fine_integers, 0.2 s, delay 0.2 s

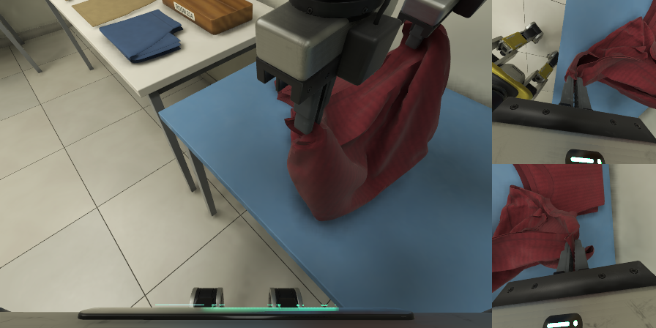R 487 -281 1077, 39 -31 -87, 55 -67 49, 5. L 297 -72 1079, 4 -9 -100, 67 -74 9, 4. Base. Head 0 56. Camera 111 0 1262, 56 0 -83, 0 -100 0
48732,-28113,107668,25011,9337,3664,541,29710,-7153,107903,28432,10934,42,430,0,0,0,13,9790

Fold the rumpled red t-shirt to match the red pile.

47360,-30330,107717,25127,8731,3492,421,29298,-8480,107884,28678,10319,16,0,1,1,585,13,9782
